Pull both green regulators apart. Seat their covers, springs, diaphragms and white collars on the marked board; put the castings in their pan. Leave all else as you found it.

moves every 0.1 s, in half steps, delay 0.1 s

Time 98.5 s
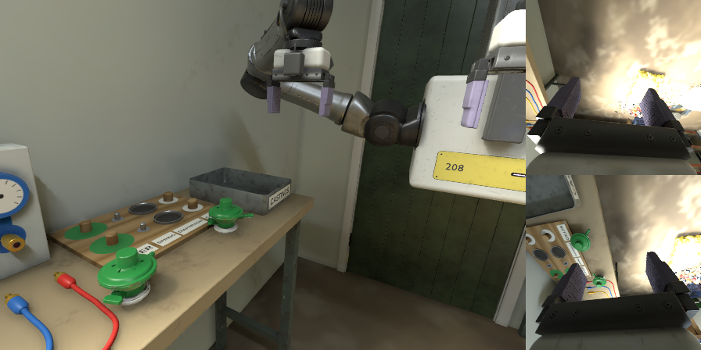C516 R517506382500600500587500451094e499483458 L571506321500600500587500451094e647473296

hold
R500494500 L500494500
R500480500e500482500 L500480500e500482500
R500464500e500464500 L500464500e500464500
R500450500e500452500 L498450500e500452500
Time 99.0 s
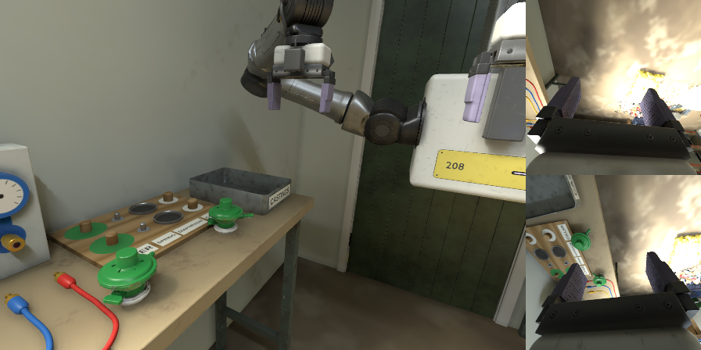C516 R517502382500600500587500451094e499479458 L571502321500600500587500451094e648469296

R500448500e500450500 L500448500e500452502
R500450500e500452500 L500450500e500452502
R500462500e500458500 L500462500e500458500
R500478500e498470502 L500478500e500470498
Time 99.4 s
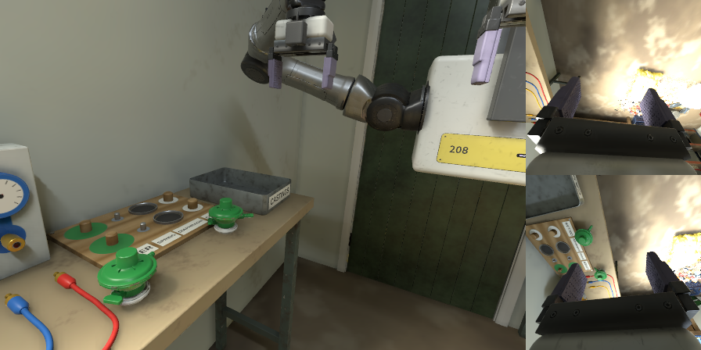C516 R517492382500600500587500451094e499469458 L571492321500600500587500451094e647459296

Re498488500
hold
R500500500
L500498500
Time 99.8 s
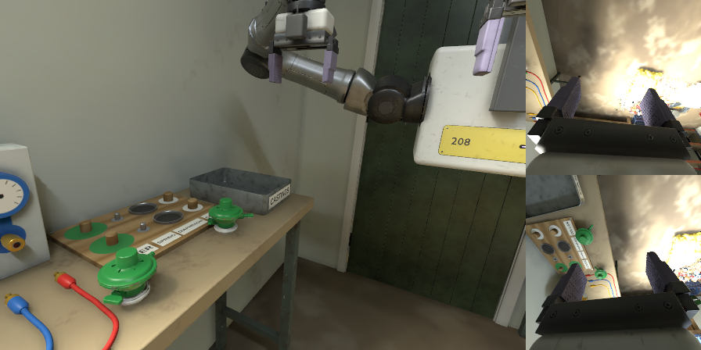C516 R517491382500600500587500451094e499468458 L571491321500600500587500451094e648457296

hold
B500495498
B500482494
B499466489
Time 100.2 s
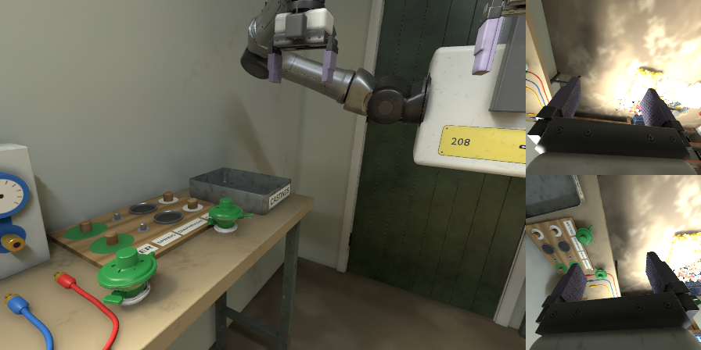C516 R515491383500600500587500450094e497468460 L569491322500600500587499450094e645457297

B499453485
B500446482
B501448483
B501457486
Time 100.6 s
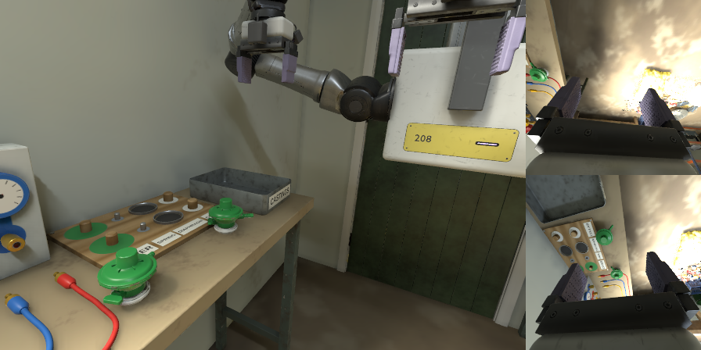C516 R495491401500600500584500446094e482468477 L546491337500600500584500446094e622457307

B500472491
hold
hold
hold
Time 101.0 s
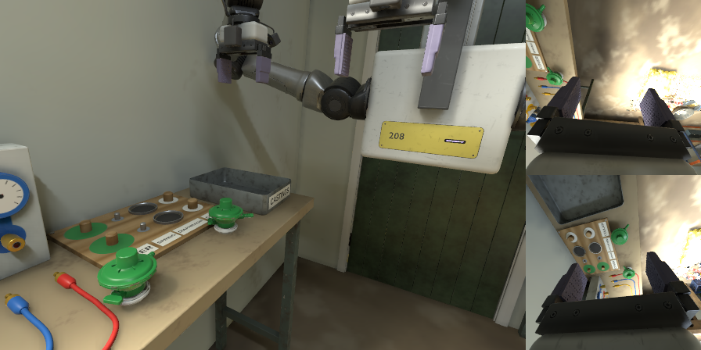C516 R489491407500600500584500445094e476468484 L539491342500600500583500445094e613457311

hold
hold
hold
hold
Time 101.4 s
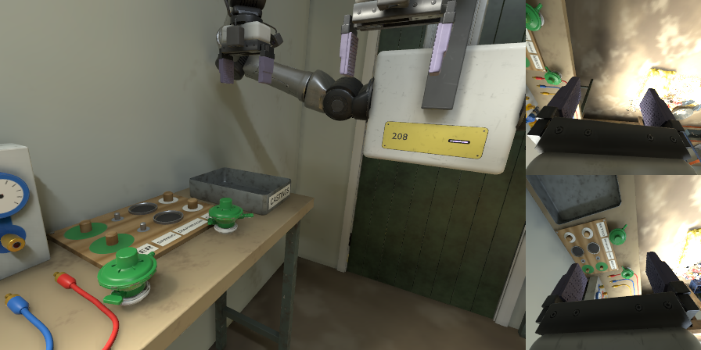C516 R489491406500600500584500445094e477468483 L539491342500600500583500445094e614457311

R501506496500504500460 L496504501504496501500
R499510496500512500460 L489512507511492501500
R496518495500522500460e492516494 L483522515518486504500
R497526490500528500500e489522491 L478528518524482506500
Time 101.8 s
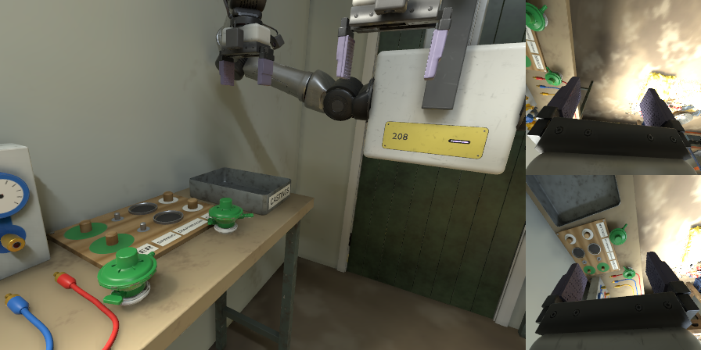C516 R489493405500600500579500439094e476469483 L537493343499600507586504450094e613460310

R496534486500534500500e489522491 L472532520529478509500
R496536486500538500460 L470534521531476508500
R495536489500538500467 L471534522533476508500
R497534488500538500500 L469534523533476508500
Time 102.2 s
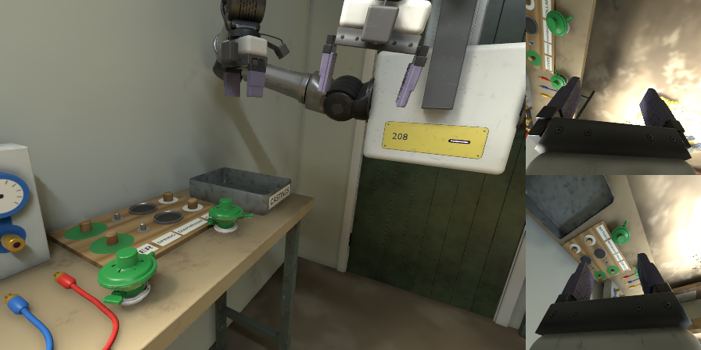C516 R488500403500600500561501420061e474472481 L532500347491596527593518467094e612469307

R496534486498538501500 L469534523533476508500
R496534486498538501500 L468532521531476508500
R494536487500538500500 L470532521531476508500
R496536486500538500500 L468532521533476508500
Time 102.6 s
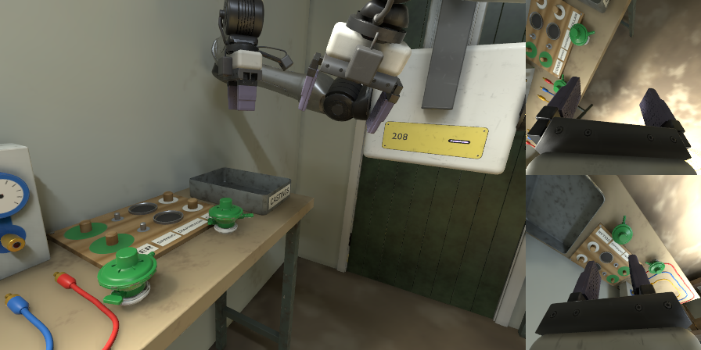C516 R487507400500600500537500407046e473473479 L525507352479587546595529489094e611480305

R496536486500538500500 L468534521533476508500
R496534486500538500500 L468532519532476510500
R496534486500538500500 L470532519532476510500e506552492
R496536486500538500500e492514488 L470532519533476508500
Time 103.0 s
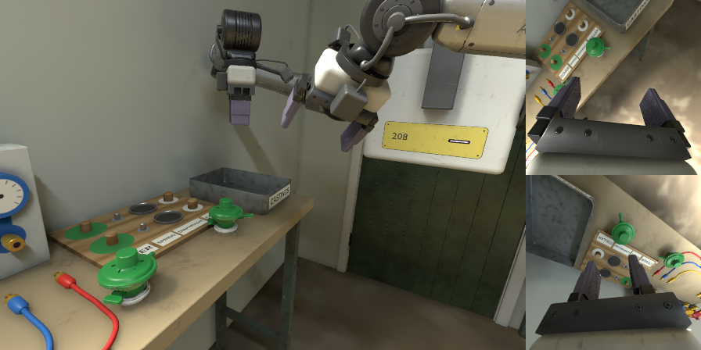C516 R487515397500600500510500400046e472474477 L518513356465573560593534512094e611491303

R496536486500538500500e491524488 L470532519533476508500
R495536489498538501500e494518491 L468530519531478508500
R495534489498538501500e496508493 L468530519531478508500
R497534488500538500500 L468530519533476508500
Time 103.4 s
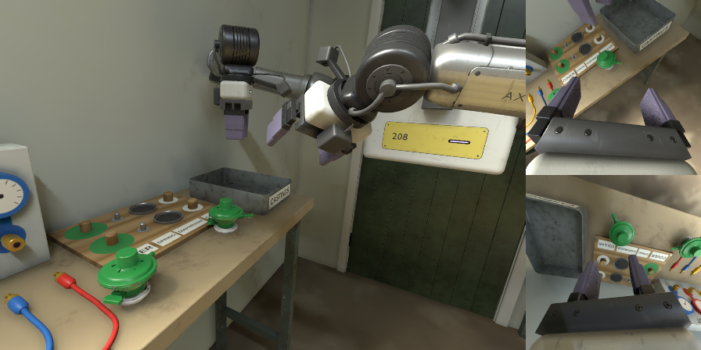C516 R486522395500600500482500402046e471477475 L512520360452556568588533535094e611503303

R496534486500538500500 L469532517533476508500
R496536485500538500500 L469530517531476508500
R496536486500538500500e493514483 L469530517531476508500
R496536486500538500500 L469532517531476508500
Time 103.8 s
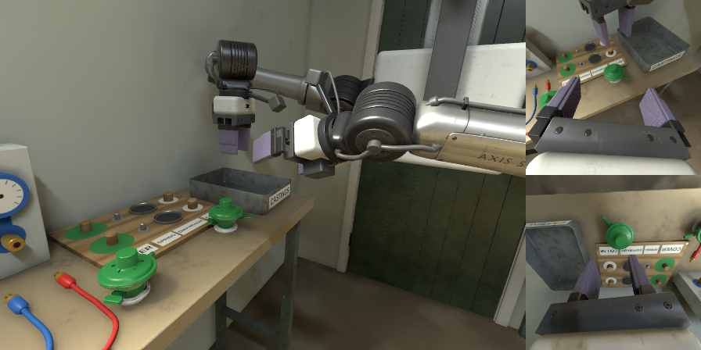C516 R485529392500600500456500410046e470478472 L505526364437537569578527557094e611516305

R494534487498538501500 L469532515533476508500
R494534487498538501500 L469532515533476508500
R497536488500536500500 L469530515531476508500
R497536488500532500500 L469530515531476508500
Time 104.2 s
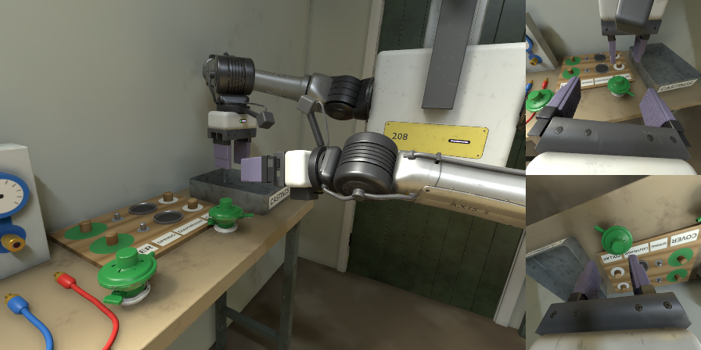C516 R484537389500600500434500425046e469480468 L499533367425517563566515574094e611529310

R497536490500524500500 L470530512531476506500
R498534494500518500500 L474528511529478507500
R499526498 L480522510522484504500
R500518500 L487514506515488502500
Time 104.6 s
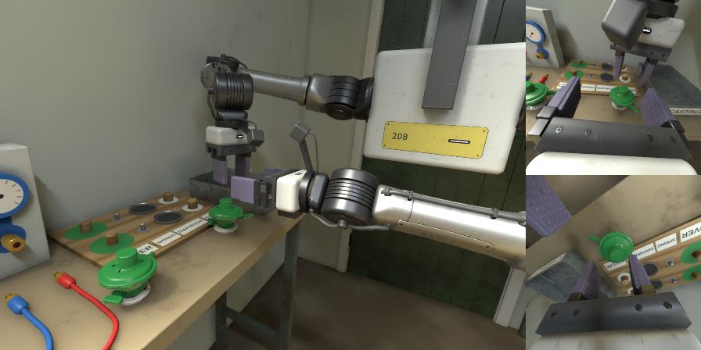C516 R484544388500600500424500435046e468482466 L494538369415502553553502585094e610540317

R500510500 L494506502507494502500
L498502499
R500500500
hold
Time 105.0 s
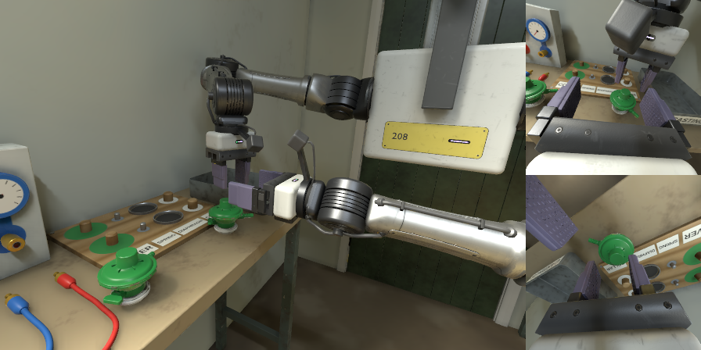C516 R484545388500600500424500435046e468482466 L493539369414500551551500586094e609542318

hold
R496508501
R491520505
R488536509
R486544510e498526509
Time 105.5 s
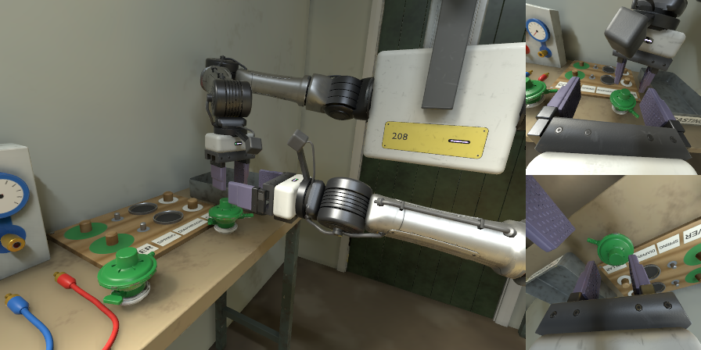C516 R482547388500600500424500435046e468484467 L493539369414500551551500586094e609542318

R489546507e497532505
R495542504
R498532501
R498522501
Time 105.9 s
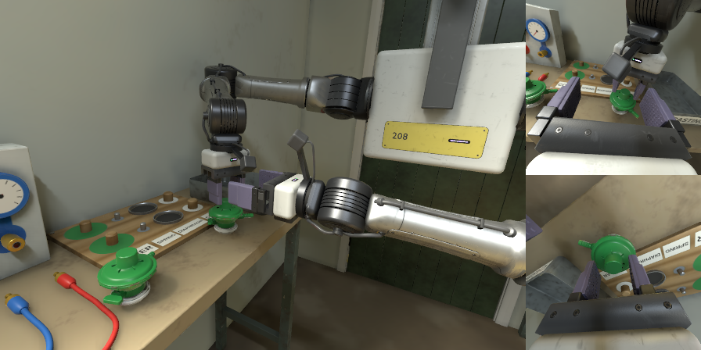C516 R481557389500600500424500435046e467489467 L493539369414500551551500586094e609542318

hold
R500502500
hold
R500500500500500500460
R500500500500500500460
R500500500500500500460
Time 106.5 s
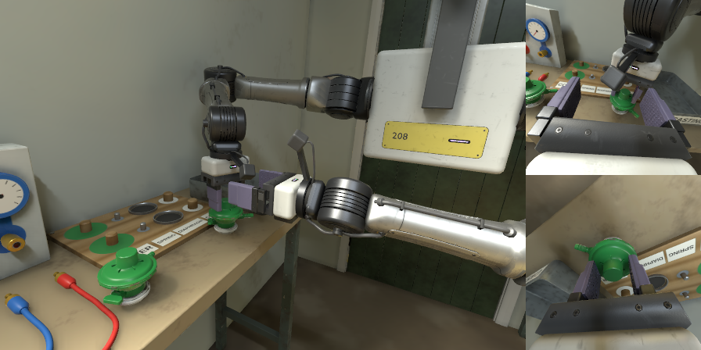C516 R480558389500600500424500435046e467489467 L493539369414500551551500586094e609542318

hold
R500500500500500500460
hold
hold
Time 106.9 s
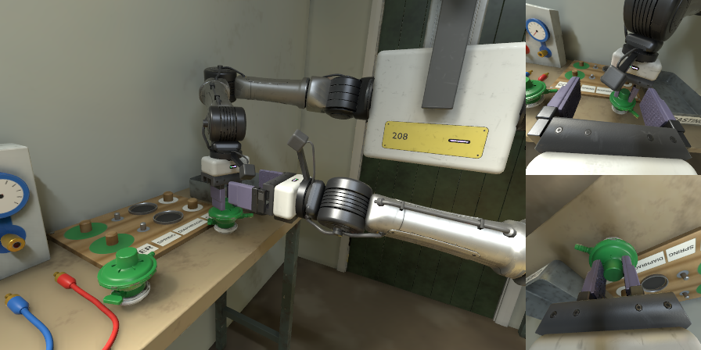C516 R480558390500600500424500435028e467489467 L493539369414500551551500586094e609542318

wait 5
R500494500
R500486500500498500500
R499476498500492500500
R499472498500484500500 L500500500
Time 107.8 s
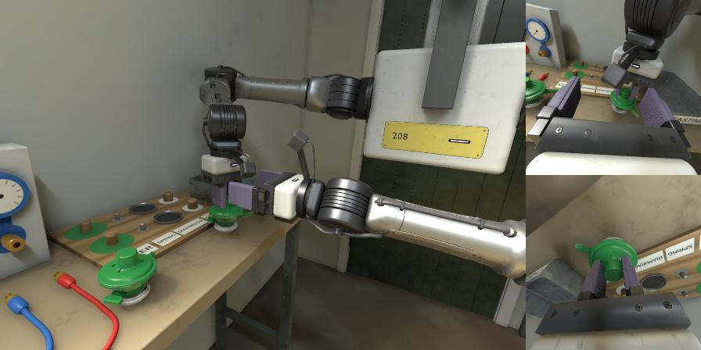C516 R481556390500600500426500433027e468489467 L493539370414500551551500586094e609542318

R500472500500474500500
R500476500500466500500
R500480500500462500500
R500482500500462500500
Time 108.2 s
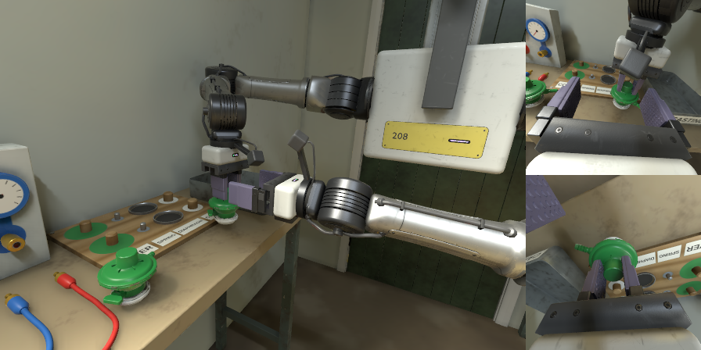C516 R481551390500600500442500418027e468488468 L493539370414500551551500586094e609542318

R500482500500462500500
R498480499500462500500
R498480499500462500500e501490504
R500480500500462500500e502490499
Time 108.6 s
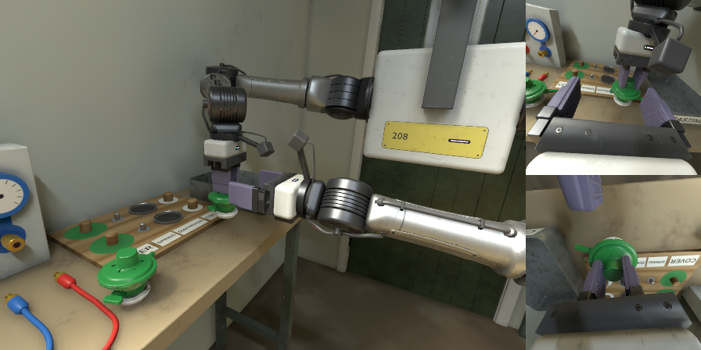C516 R480548389500600500467500406027e468487469 L493539369414500551551500586094e609542318

R500482500500462500500e501494504
R499482498500462500500e501496502
R496482495500462500500e500492494
R495482491500462500500
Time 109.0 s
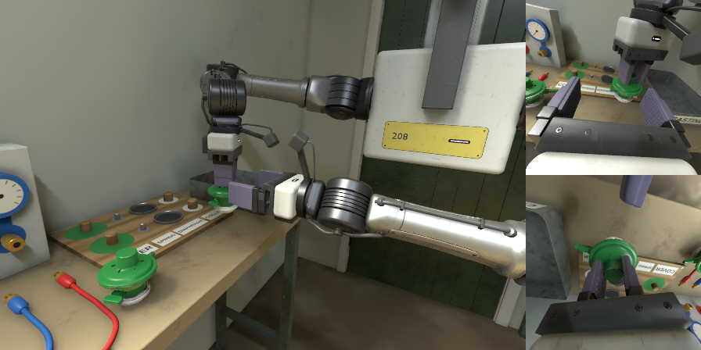C516 R480544389500600500494500400027e468485469 L493539370414500551551500586094e609542318

R494484487500462500500
R496486486500462500500
R496484486500462500500
R494484487500462500500
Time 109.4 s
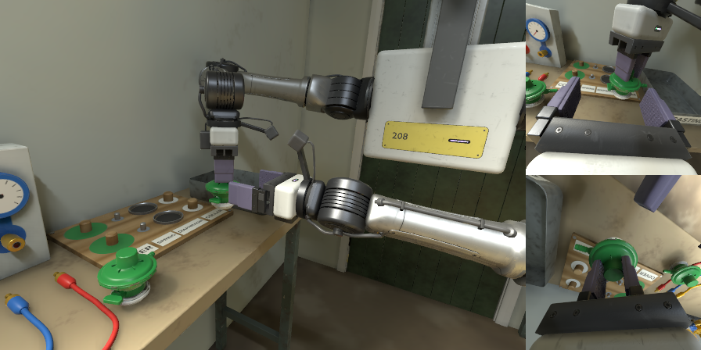C516 R480541386500600500521500402027e468484467 L493539369414500551551500586094e609542318

R494484487500462500500
R494484487500462500500
R494484487500462500500
R495484489500462500500e501488487
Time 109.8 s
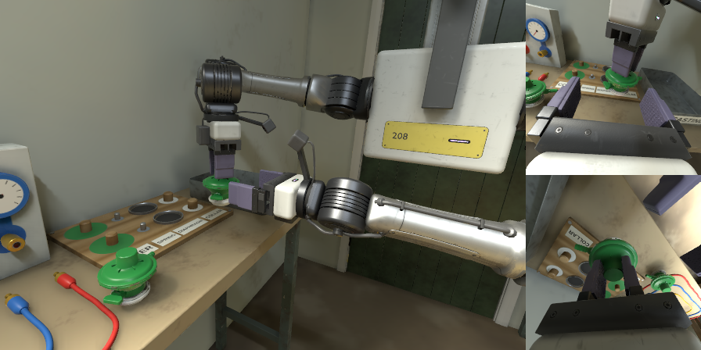C516 R478538384500600500547500412027e468483464 L493539370414500551551500586094e609542318

R495484489500462500500e501488487
R494484487500462500500e499492490
R494484487500462500500e499492490 L498500501
R494484487500462500500 L494500502
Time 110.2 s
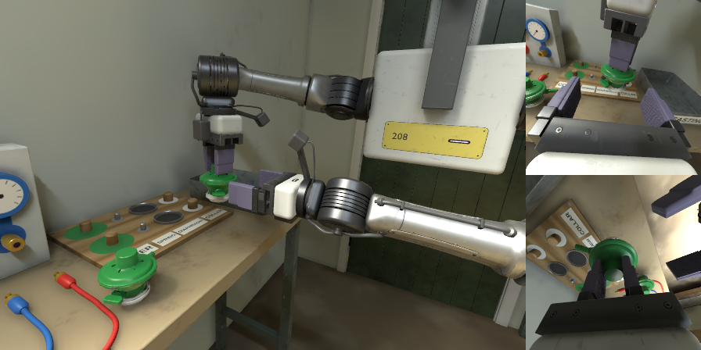C516 R477535381500600500569500428027e468481462 L493539370414500551551500586094e609542318

R495484489500464500500 L482500511
R495486489500468500500 L466498522
R496490493498476501500 L447500533
R496492495498484501500 L436500538
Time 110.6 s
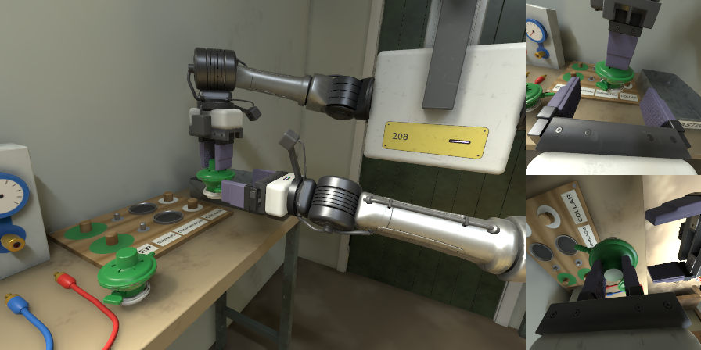C516 R477533379500600500584500446027e467480460 L486539373414500551551500586094e603543323

R498496499500492500500 L437500536
L448500531
L465500518
L480500510
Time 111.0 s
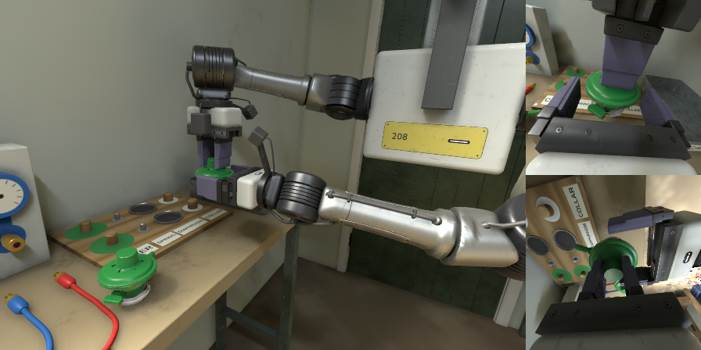C516 R476533379500600500586500449027e467480460 L476539380414500551551500586094e594544334

L491500505
hold
L500500500
L499500498500500500460
L499500498500500500460
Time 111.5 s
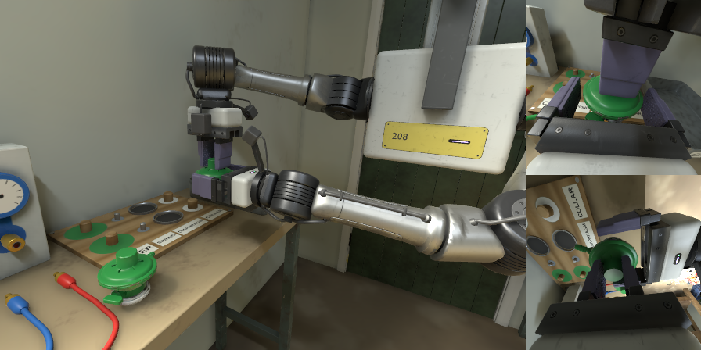C516 R476533379500600500586500449027e467480460 L474539380414500551551500586094e593544336

L500500500500500500460
hold
hold
L500500500500500500460
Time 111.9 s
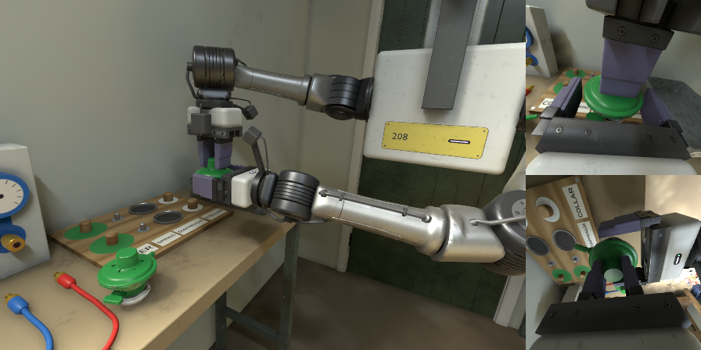C516 R476533379500600500586500449027e467480460 L474539380414500551551500586081e593544336

L500500500500500500460
L500500500500500500490
L500500500500500500490
L500500500500500500490
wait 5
R499492498
R499486498
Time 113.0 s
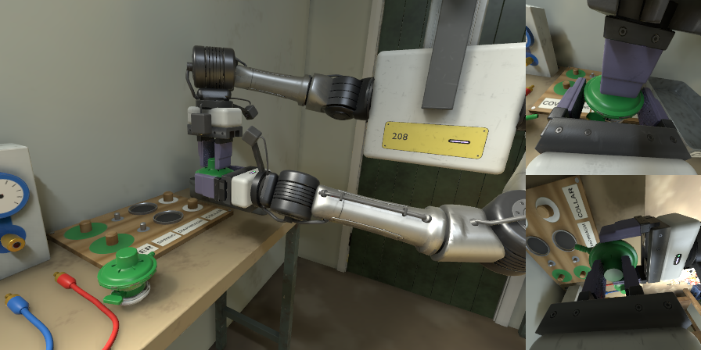C516 R477533379500600500586500449027e467480460 L474539380414500551551500586078e593544336

R499476498
R499464498
R498450499
R494448502500498500500
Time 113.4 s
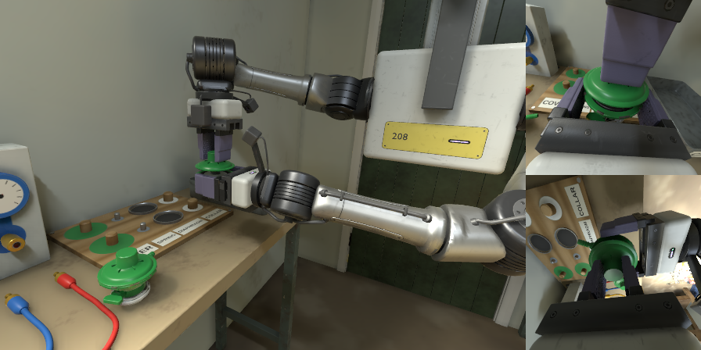C516 R476526379500600500586500449027e468479460 L475539380414500551551500586078e593544336

R476456502
R452464501e503486503
R423486500e501496504
R405508501e499504498
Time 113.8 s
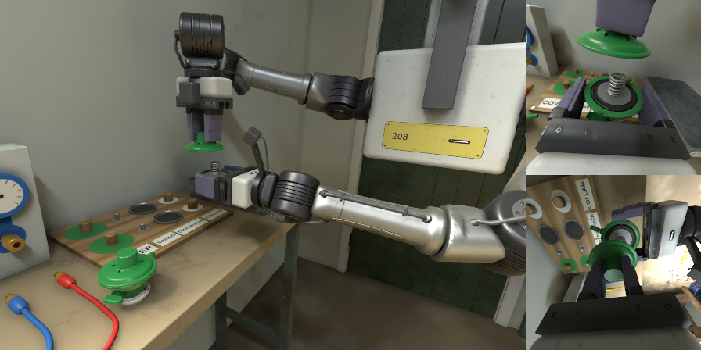C516 R467519379500600499586499449027e468476461 L475539380414500551551500586078e593544336

R399534503e496516493
R401548502e494518487 L500498500
R401558502e495516483
R401562502
